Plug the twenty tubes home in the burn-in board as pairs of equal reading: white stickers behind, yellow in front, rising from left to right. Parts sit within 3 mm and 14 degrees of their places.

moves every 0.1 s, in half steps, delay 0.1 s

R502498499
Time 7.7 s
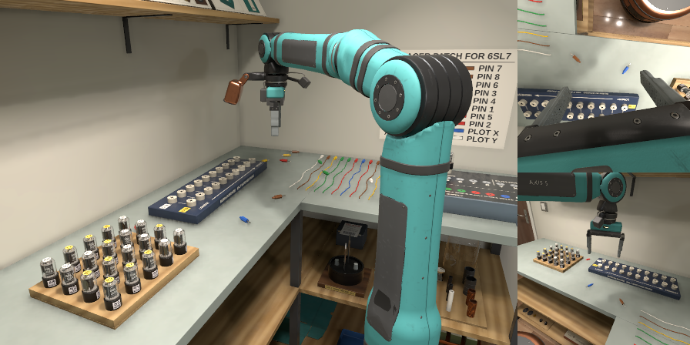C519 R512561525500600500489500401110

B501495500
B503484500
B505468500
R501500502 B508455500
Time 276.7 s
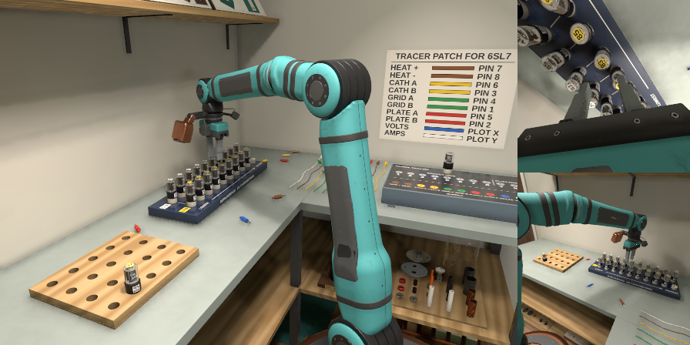C519 R459594565500600500567500426042

R478496378
R480498377
R478498378500502500500
R478496378
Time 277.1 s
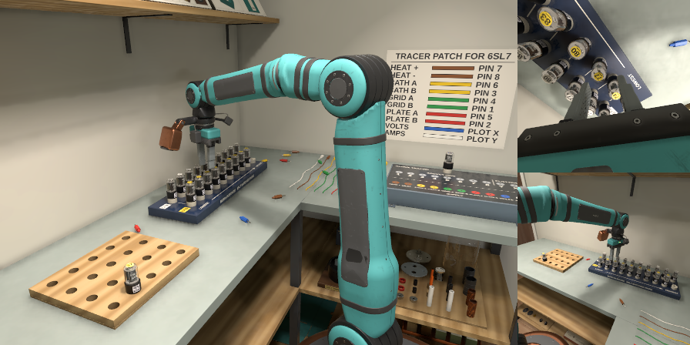C519 R455594542500600500566500425042

R477496377
R477496377
R477496377
R478496378
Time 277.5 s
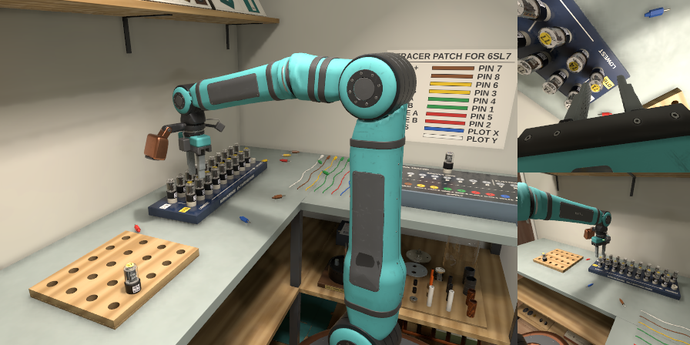C519 R450594518500600501566501425042

R478498378498502501500
R478496378
R477498377
R477496377
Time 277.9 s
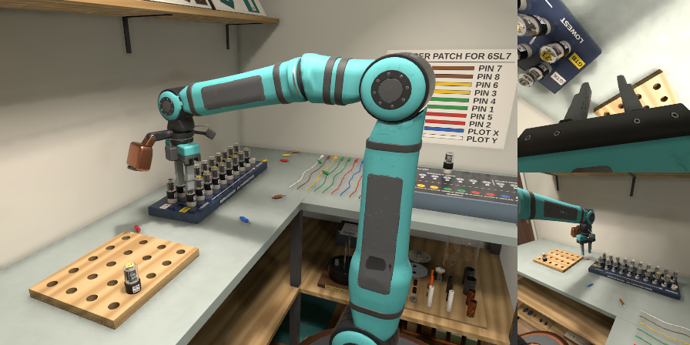C519 R446594495500600501565501424042

R476498378
R477496379
R477498379497502500500
R478498378
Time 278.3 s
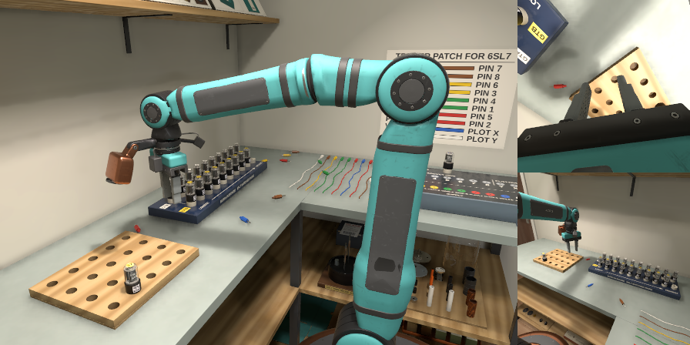C519 R442594472500600501565501424042

R476498378
R477504379
R477512379498502501500
R477520379
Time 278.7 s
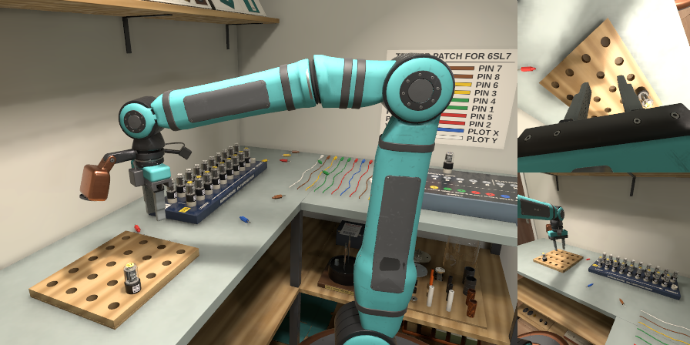C519 R437595449500600501564500423042

R477520379
R477520379
R478520387
R484514418
